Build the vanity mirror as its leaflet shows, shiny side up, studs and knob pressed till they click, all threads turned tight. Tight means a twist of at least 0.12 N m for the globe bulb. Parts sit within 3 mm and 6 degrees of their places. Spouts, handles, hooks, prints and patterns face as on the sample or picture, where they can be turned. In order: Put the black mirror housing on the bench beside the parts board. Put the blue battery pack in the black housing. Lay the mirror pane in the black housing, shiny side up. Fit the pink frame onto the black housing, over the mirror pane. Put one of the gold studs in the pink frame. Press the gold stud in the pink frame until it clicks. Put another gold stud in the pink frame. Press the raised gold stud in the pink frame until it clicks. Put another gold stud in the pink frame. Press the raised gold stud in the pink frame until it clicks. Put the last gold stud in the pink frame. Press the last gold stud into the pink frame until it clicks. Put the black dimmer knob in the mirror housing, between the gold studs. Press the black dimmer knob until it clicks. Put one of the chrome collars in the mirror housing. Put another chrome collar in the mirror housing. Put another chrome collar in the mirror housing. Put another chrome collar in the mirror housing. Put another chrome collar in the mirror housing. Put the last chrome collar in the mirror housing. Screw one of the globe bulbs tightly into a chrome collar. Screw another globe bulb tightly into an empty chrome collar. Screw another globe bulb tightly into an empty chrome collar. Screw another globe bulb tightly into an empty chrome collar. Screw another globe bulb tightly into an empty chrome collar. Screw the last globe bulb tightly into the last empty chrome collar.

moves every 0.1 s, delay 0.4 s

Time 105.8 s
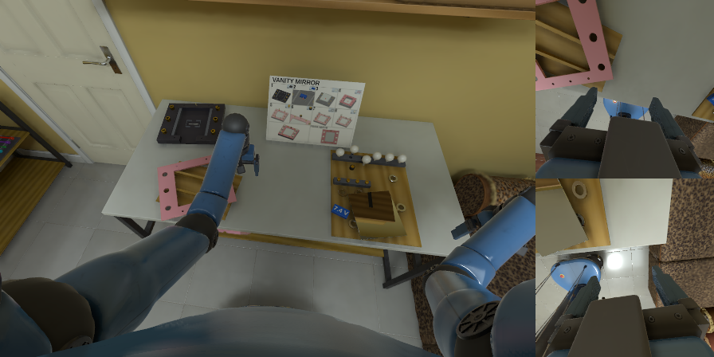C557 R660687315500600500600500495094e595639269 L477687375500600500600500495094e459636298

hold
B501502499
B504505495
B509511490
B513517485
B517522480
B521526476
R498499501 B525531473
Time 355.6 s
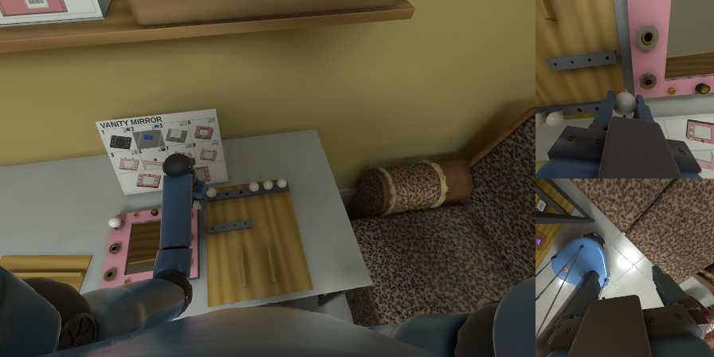C557 R628695225500600500590500456094e552653241 L434696344501600500400501509036e444651265

L452498477500486500500
L453499477500486500500
L453499477499486501500
L452499477499486501500
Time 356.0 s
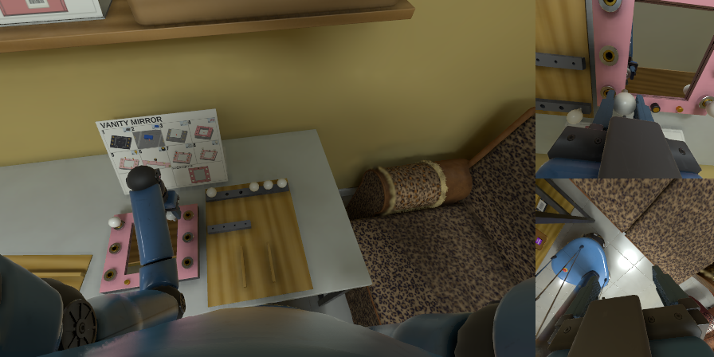C557 R628695225500600500590500456094e552653241 L413696333500600500401500487036e442652260

L452498477500486501500
L453498477500486501500
L455499479500487501500
L461502481500488500500
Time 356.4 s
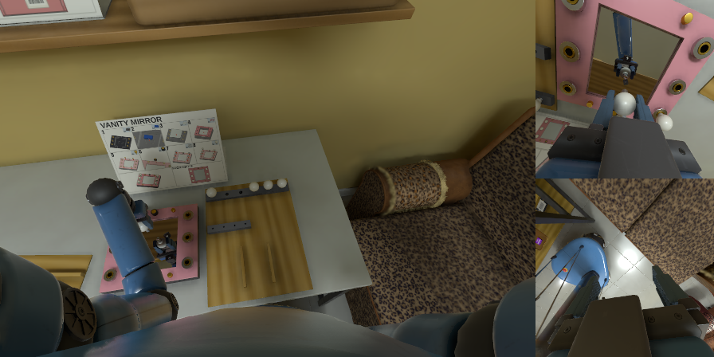C557 R628695225500600500590500456094e552653241 L395695324500600500405500469036e439652259

L475507488500492500500
L489511495
L496508499
hold
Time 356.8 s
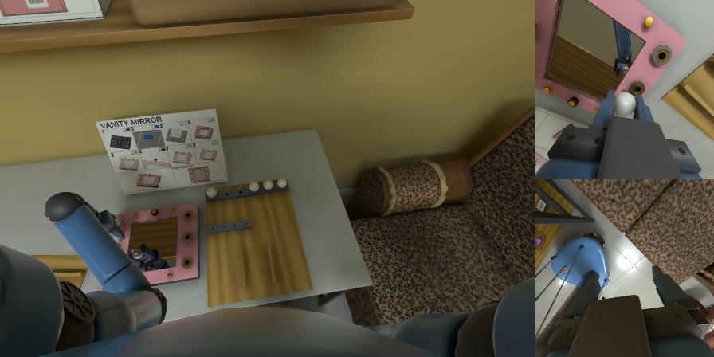C557 R628695225500600500590500456094e552653241 L373695313501600500415501448036e431651260

hold
hold
L500503501
L500506501499499500500
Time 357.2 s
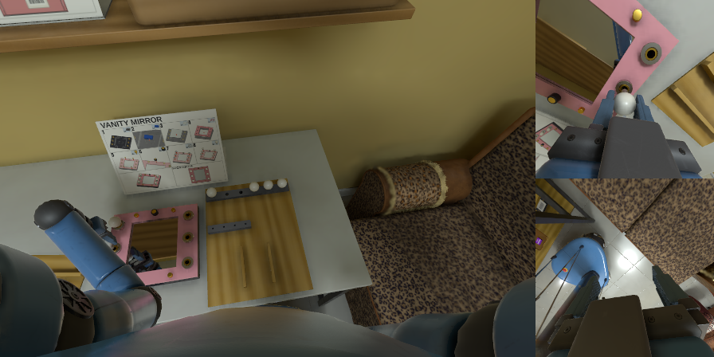C557 R628695225500600500590500456094e552653241 L370699312500600500416500446036e430651260

L500507500
L500507500
L500506500
L500504500
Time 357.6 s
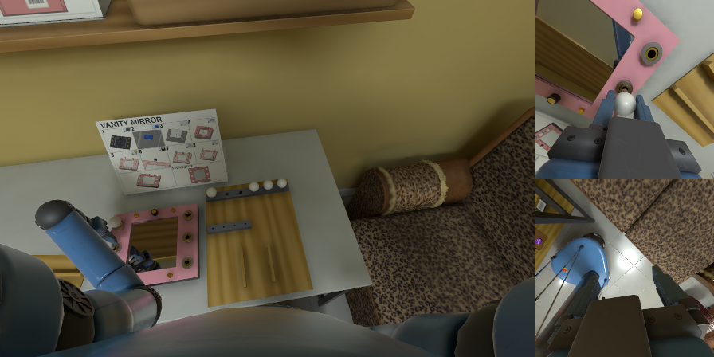C557 R628695225500600500590500456094e552653241 L370699312500600500416500445036e430651260

hold
L500501499
hold
hold
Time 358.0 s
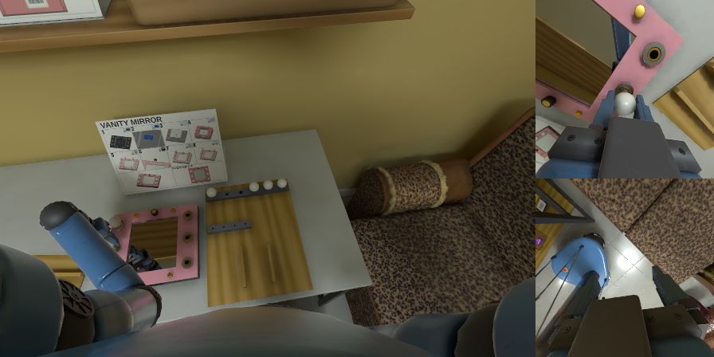C557 R628695225500600500590500456094e552653241 L370702312500600499417500445036e430651260

L500502500500500500504
L500505500500502500500
L500504500501513500500
L500502500501526500500
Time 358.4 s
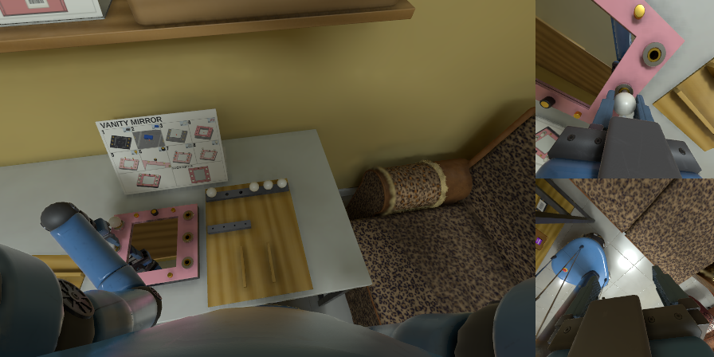C557 R628695225500600500590500456094e552653241 L370703312500600499417500445036e430651260

L500502500500539500500
L500503500500549500500
L500503500500553500500
L500503500500554500500
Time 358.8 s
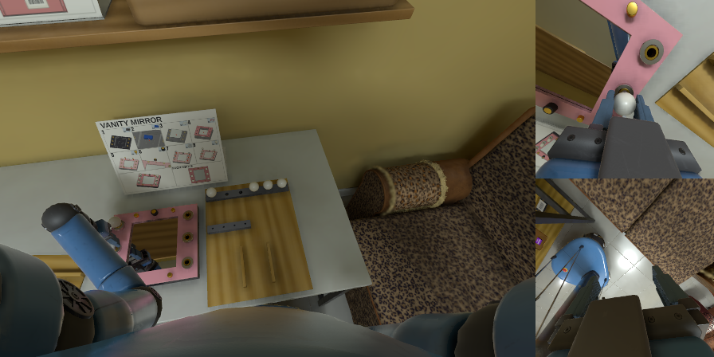C557 R628695225500600500590500456094e552653241 L370704312500600500407500462036e430651260

L500503500500555500500
L501503500500554500500
L501503500500554500500
L501503500500555500500
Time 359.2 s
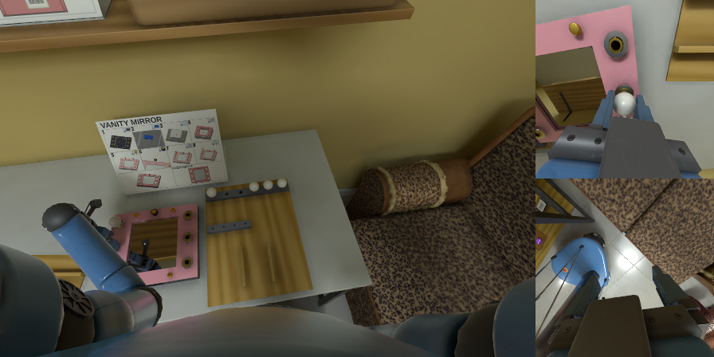C557 R628695225500600500590500456094e552653241 L370704312499600500407499538036e430651260

L501503500500555500500
L501503500500554499500
L501503500500554499500
L501503500500554500500
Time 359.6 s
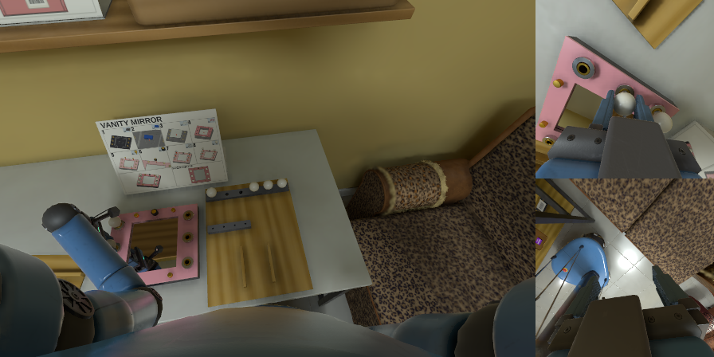C557 R628695225500600500590500456094e552653241 L370704312499600500465500594036e431651260

L501503500500555500500
L501503499500555499500
L501503499500554500500
L501503499500554500500
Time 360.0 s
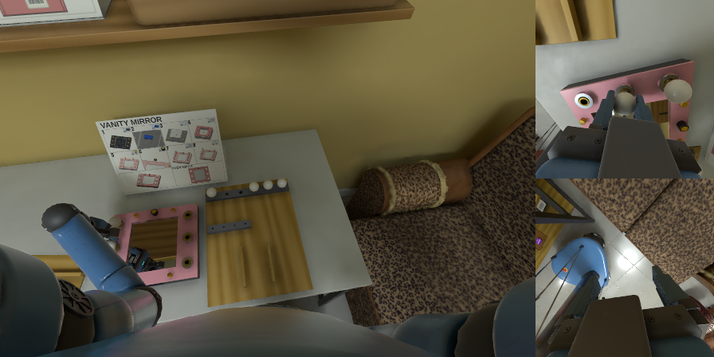C557 R628695225500600500590500456094e552653241 L370704312500600500535500594036e430651260

L501503499499554499500
L501503499499555500500
L501503499500555500500
L500503499500555500500
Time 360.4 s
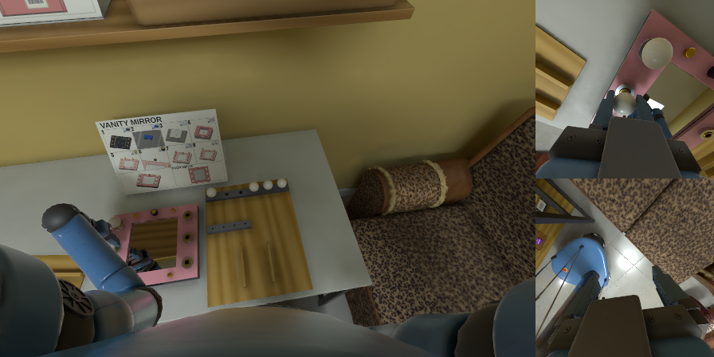C557 R628695225500600500590500456094e552653241 L370704312500600501596500529036e430651260

L500503499500554500500
L500503499500554500500
L500503499500554500500
L500503499500554500500
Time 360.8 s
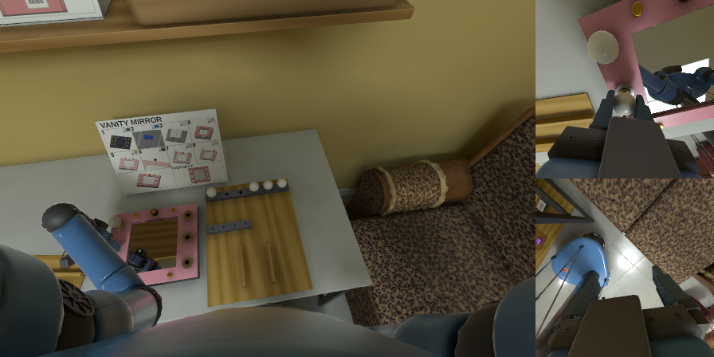C557 R628695225500600500590500456094e552653241 L370704312500600500591500458036e430651260

L500503499500555500500
L500503499500553500511
L500503500500544500500
L500503500500533500500
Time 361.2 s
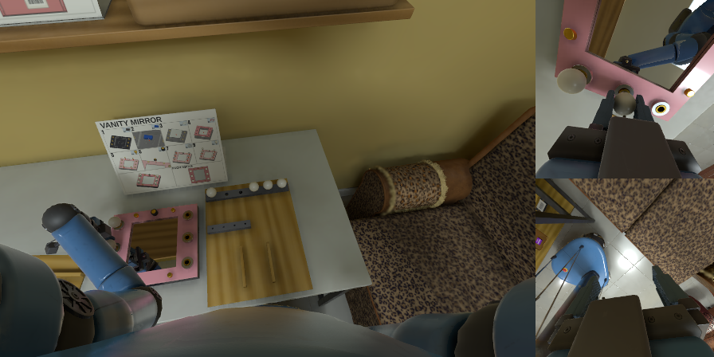C557 R628695225500600500590500456094e552653241 L370704312500600500522500402036e430651260

L500503500500518500500
L500503500500506500500
hold
hold
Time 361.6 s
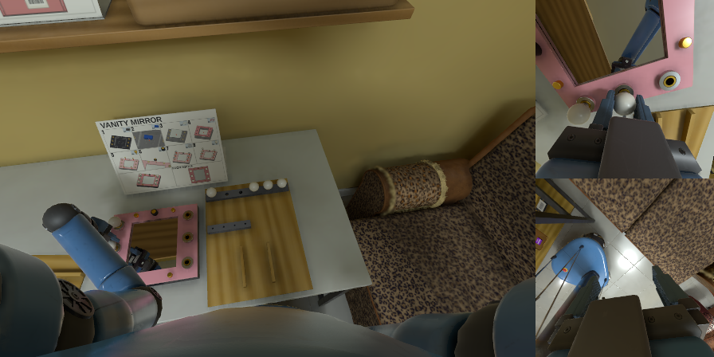C557 R628695225500600500590500456094e552653241 L370704312500600500457500410036e430651260

hold
hold
hold
hold
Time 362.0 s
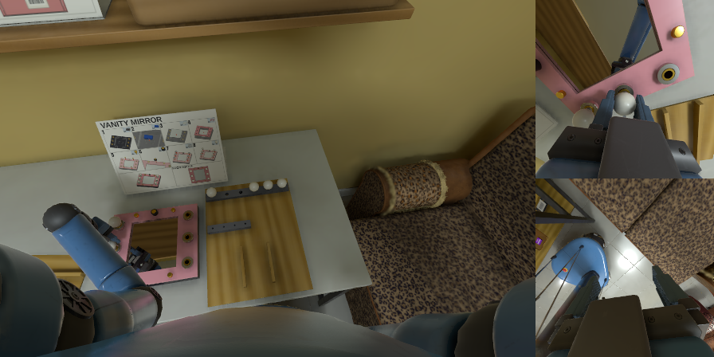C557 R628695225500600500590500456094e552653241 L370705312500600500452500412047e430651260

L500499499500488500500
L500499500500475500500
L500500500500463500500
L500500500500454500500
L500500500500450500500
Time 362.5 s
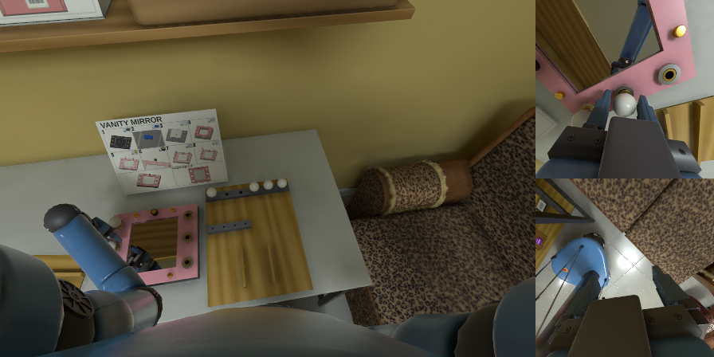C557 R628695225500600500590500456094e552653241 L370705312500600500454500411047e431651260

L500500500500449500500
L500500500500450500500
L500500500500449500500
L500500500500449500500
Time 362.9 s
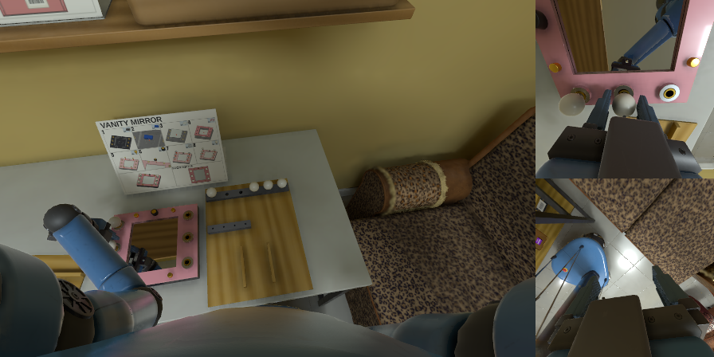C557 R628695225500600500590500456094e552653241 L370705312500600500513500401047e431651260

L500500500500449500500
L500499500500449500500
L500499500500450500500
L500500500500450499500
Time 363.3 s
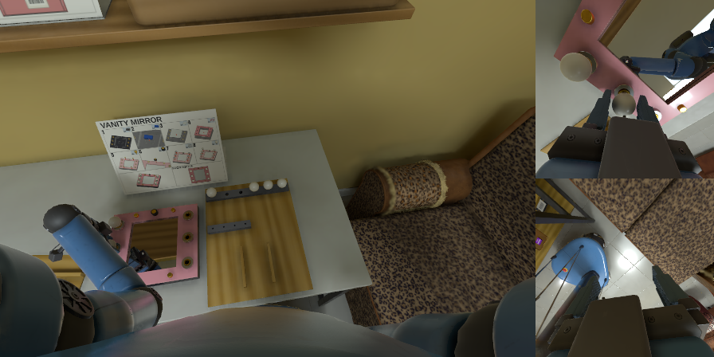C557 R628695225500600500590500456094e552653241 L370705312500600500579500439047e431651260

L500500500500449499500
L500500500500449500500
L500500500500449500500
L500500500500449500500
